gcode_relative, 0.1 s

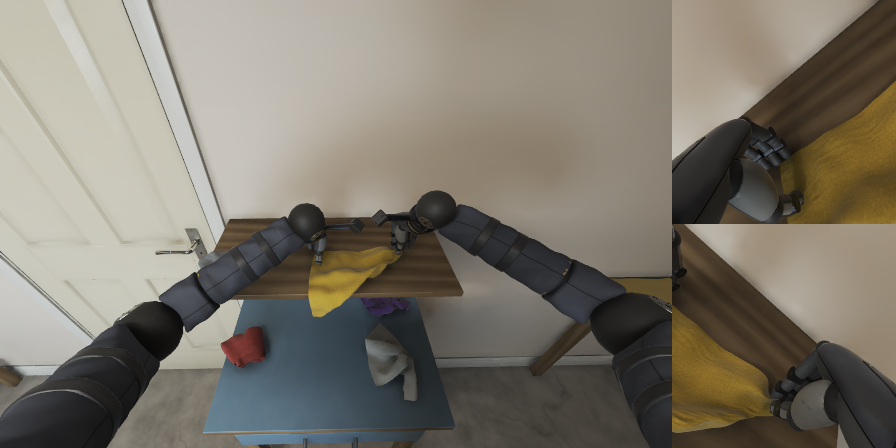R 643 -164 1163, 1 0 -100, 99 10 1, 0, tips 15 37 125, 21 49 125, 4 48 126, -12 47 122, -28 49 109. L 648 44 1135, 2 1 -100, -100 -1 -2, 39, tips 15 -20 124, 21 -74 126, 4 -74 126, -12 -75 121, -28 -77 109. Base. Head 0 38. Camera 136 0 1639, 79 0 -62, 0 -100 0

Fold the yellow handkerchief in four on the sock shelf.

T2 G91 G1 X0.0 Y0.0 Z0.0 A0.0 B0.0 C0.0 S30.1
